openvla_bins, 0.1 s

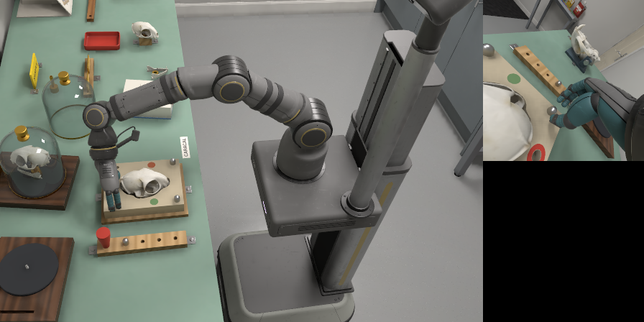R -312 96 1224, -8 65 75, 17 75 -64, 25, tips 13 21 105, 20 58 105, 6 59 105. Base. Camera 1079, 8 -65 -75

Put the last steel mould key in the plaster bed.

133 137 120 128 128 128 81 128 128 128 128 128 128 128 128 128 128 128 128
